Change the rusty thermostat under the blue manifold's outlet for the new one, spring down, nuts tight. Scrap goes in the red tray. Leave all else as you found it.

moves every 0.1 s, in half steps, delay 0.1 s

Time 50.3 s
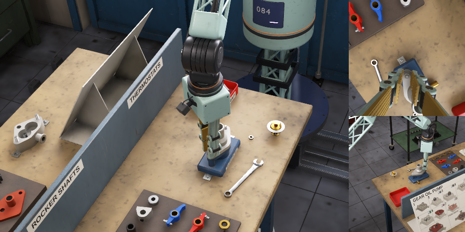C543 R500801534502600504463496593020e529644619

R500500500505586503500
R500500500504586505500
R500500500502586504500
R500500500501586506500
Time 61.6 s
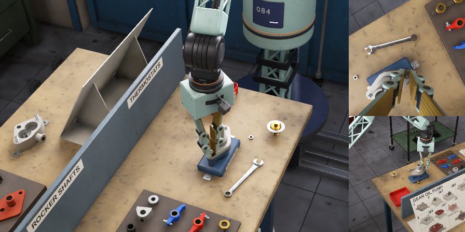C543 R500801534500600499411500455012e530641621

R500500500500494500500
R500500500502466501500
R500500500502434501500
R500500500500416500500
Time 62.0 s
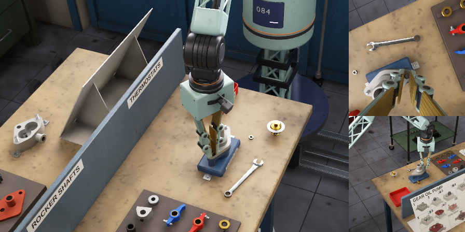C543 R500801534500600500419500441012e530641620

R500500500498414499500
R500500500500414500500
R500500500502414501500
R500500500502414501500
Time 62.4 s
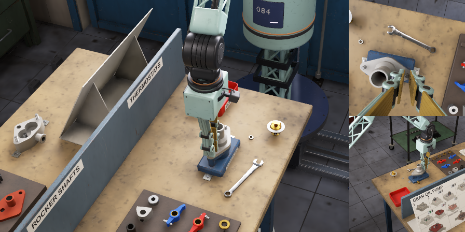C543 R500801534500600500469500405012e530641621

R500500500500414500500
R500500500500414500500
R500500500500414500500
R500500500500414500500
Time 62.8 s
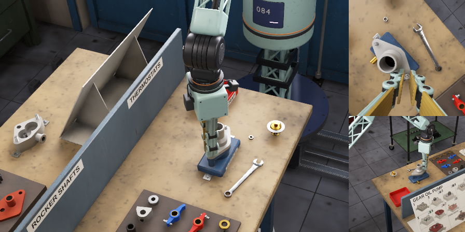C543 R500801534500600500530500405012e530642620

R500500500500414500500
R500500500500414500500
R500500500500414500500
R500500500500414500500
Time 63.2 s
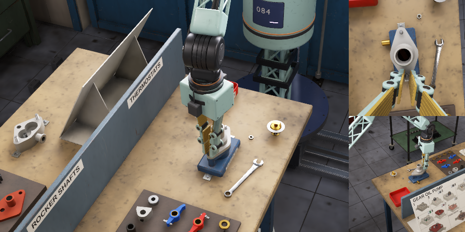C543 R500801534500600500580500440012e530642620

R500500500500412500500
R500500500500414500500
R500500500500414500500
R500500500499414502500
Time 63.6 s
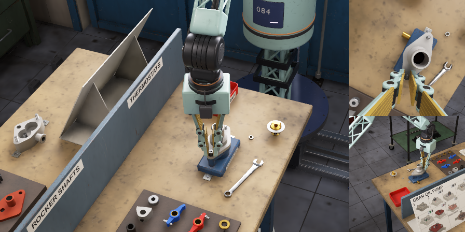C543 R500801534500600500600500498012e530642620

R500500500499414502500
R500500500500414500500
R500500500502414501500
R500500500500414500500
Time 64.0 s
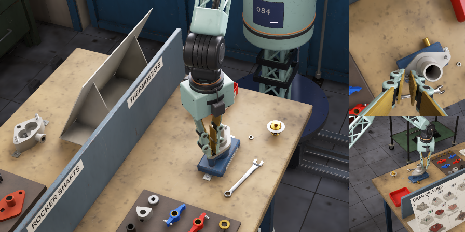C543 R500801534500600500582500557012e530641620

R500500500500414500500
R500500500500414500500
R500500500500414500500
R500500500500412500500
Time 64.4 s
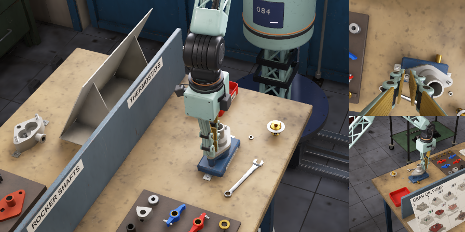C543 R500801534500600500534500594012e530642620

R500500500500414500500
R500500500500414500500
R500500500500414500500
R500500500500414500500
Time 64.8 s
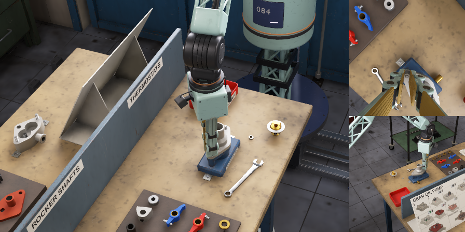C543 R500801534500600500472500596012e530641620

R500500500499414502500
R500500500500414500500
R500500500500430500510
R500500500500462500508
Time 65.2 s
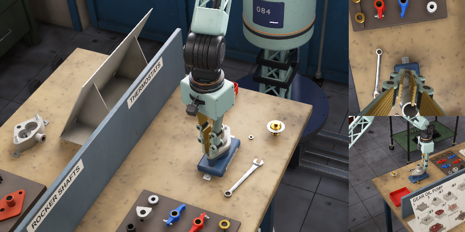C543 R500801534500600500422500562012e530641620

hold
hold
hold
hold
R500500500501516498500
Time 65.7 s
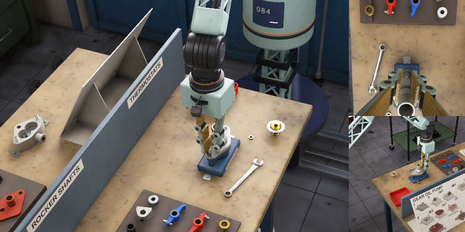C543 R500801534500600500416500554020e530641621

R500500500504548498500
R498500499506572499500
R500498497507582500500
R500498497507584500500
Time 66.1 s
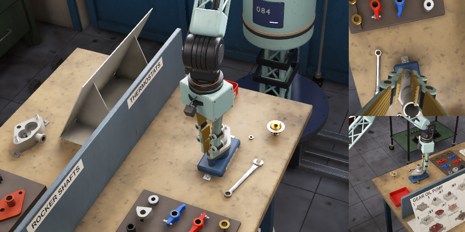C543 R500801534501600501430500571020e530642620

R498500499507584500500
R498500499507584500500
R500500500505584503500
R500500500504584505500
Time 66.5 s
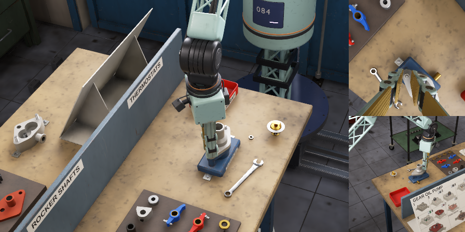C543 R500800534503600506490494599020e529645618

R502500501503586507500
R500500500501586506500
R500500500502586504500
R500500500502586504500
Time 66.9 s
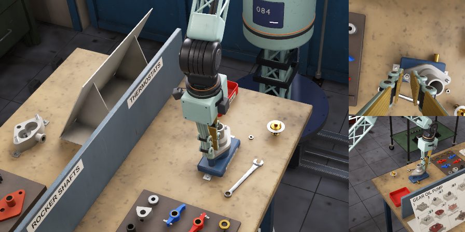C543 R500800534503600506549493587020e529646618

R500500500504586505500
R500498500504586505500
R500500500503586507500
R500500500503586507500
